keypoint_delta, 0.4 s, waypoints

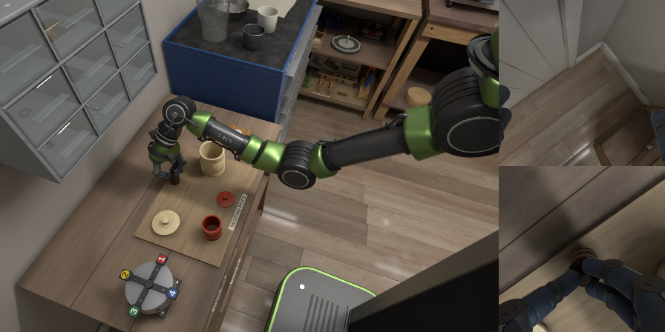R -200 763 518, 1 100 1, 76 -2 65, 2, tips 0 -10 145, 12 9 146, -12 10 146. L -293 717 -284, -36 92 -16, -49 -4 87, 126, tips 0 75 145, 12 -74 147, -12 -74 147. Camera 1572, 5 81 59, 100 -6 0

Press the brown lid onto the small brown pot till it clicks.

R498492497501501500515499512t500495500i500505500m500503500 L499500501500500500500499500
